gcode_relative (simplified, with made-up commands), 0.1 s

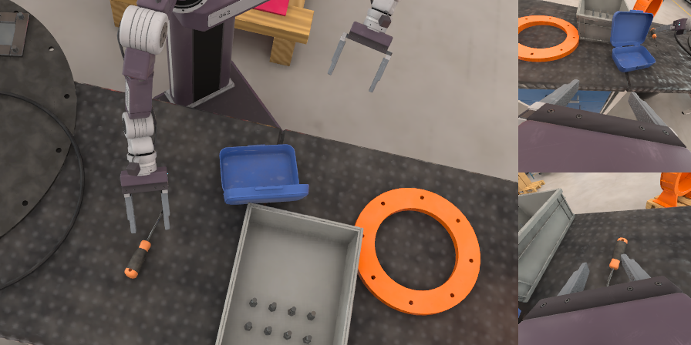R 512 -550 78, 71 -32 -63, -42 -91 -2, 72. L 455 111 158, 42 -64 -64, -84 -55 0, 110. Camera 999 -709 1576, -28 29 -91, 55 83 9

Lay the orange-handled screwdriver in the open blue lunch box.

T1 G91 G1 X0.7 Y-9.2 Z-4.1 A-0.1 B0.2 C-1.2 S70.5
T2 G91 G1 X-0.3 Y0.6 Z0.4
